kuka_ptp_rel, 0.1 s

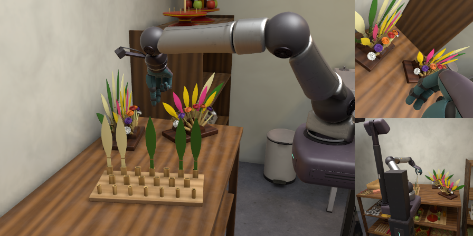R joints -57 51 -71 77 13 70 74, 598 55 276, 2 0 -100, 23 -97 0, 21, tips 15 29 124, 24 64 125, 6 65 125, -10 40 67, -22 39 60. Torso joints 684. Base. Camera 213 1055 619, 28 -89 -35, -96 -29 -1

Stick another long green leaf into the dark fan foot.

PTP_REL {A1 0.08, A2 0.76, A3 0.44, A4 -0.86, A5 0.19, A6 0.63, A7 0.72}
GRIP(20.3)
